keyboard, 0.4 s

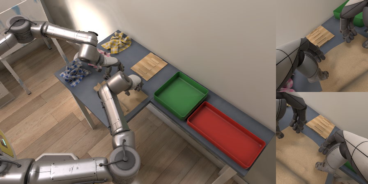R -101 912 630, -13 99 2, 61 6 79, 33, tips 15 27 134, 24 76 135, 7 77 135, -12 78 131. L -187 913 728, 2 99 -13, -81 -6 -58, 37, tips 14 -24 134, 25 -77 135, 6 -78 135, -11 -78 131. Base. Camera 968, -6 83 56, 100 7 0

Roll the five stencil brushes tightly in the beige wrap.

R> d18 f14 w11 i3 q1 l5 z3 L> d15 f14 w15 i4 e1 l3 x1 thumb 0 -2 0 index 0 1 0 middle 0 2 0 ring 0 1 0
